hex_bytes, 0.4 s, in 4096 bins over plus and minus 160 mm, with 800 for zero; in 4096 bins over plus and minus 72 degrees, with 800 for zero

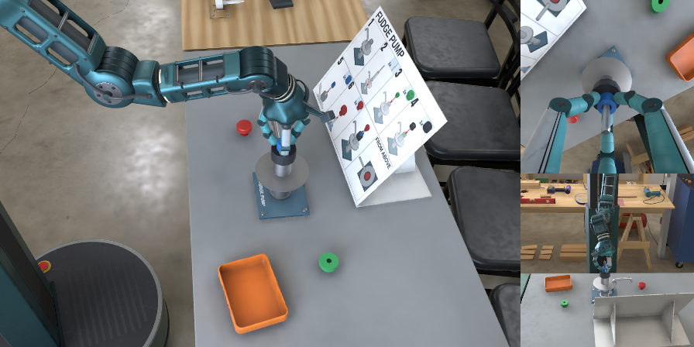R 66 833 782, 1 100 0, -85 1 -53, 25, tips 0 -21 153, 18 10 153, -17 10 153. Base. Camera 1817, 2 77 64, 100 -2 0

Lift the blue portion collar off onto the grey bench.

8017FC7A080280080EF5C80093972C6817216C59737296C4800800800
